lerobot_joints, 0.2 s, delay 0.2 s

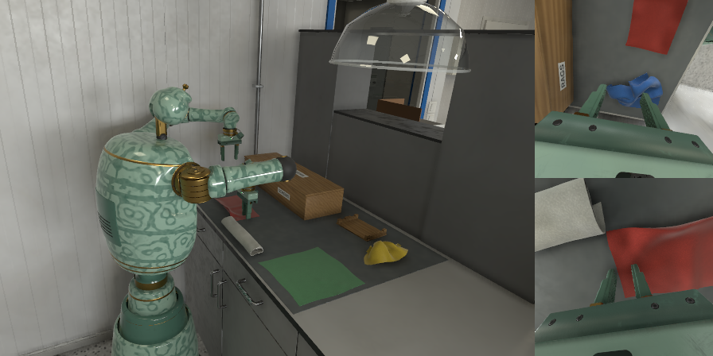R joints 105 22 -110 107 -113 83 -108, 428 -63 919, -1 1 -100, 23 97 1, 27. L joints 119 37 -105 82 -109 109 -95, 553 236 1082, 1 0 -100, -98 22 -1, 60. Torso joints 317. Base. Camera -532 -1219 1644, 64 69 -34, 74 -67 5
{"right_j1.pos": 104.6, "right_j2.pos": 22.0, "right_j3.pos": -110.5, "right_j4.pos": 106.6, "right_j5.pos": -112.6, "right_j6.pos": 83.5, "right_j7.pos": -107.7, "right_grip.pos": 25, "left_j1.pos": 118.7, "left_j2.pos": 37.4, "left_j3.pos": -105.4, "left_j4.pos": 82.2, "left_j5.pos": -109.0, "left_j6.pos": 109.1, "left_j7.pos": -95.3, "left_grip.pos": 54, "t1.pos": 316.8, "forward.pos": 0.0, "left.pos": 0.0, "turn_left.pos": 0.0}

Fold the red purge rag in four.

{"right_j1.pos": 103.9, "right_j2.pos": 21.9, "right_j3.pos": -110.8, "right_j4.pos": 106.4, "right_j5.pos": -113.1, "right_j6.pos": 83.0, "right_j7.pos": -107.4, "right_grip.pos": 25, "left_j1.pos": 118.7, "left_j2.pos": 37.4, "left_j3.pos": -105.4, "left_j4.pos": 82.2, "left_j5.pos": -109.0, "left_j6.pos": 109.1, "left_j7.pos": -95.4, "left_grip.pos": 54, "t1.pos": 316.8, "forward.pos": 0.0, "left.pos": 0.1, "turn_left.pos": 0.0}
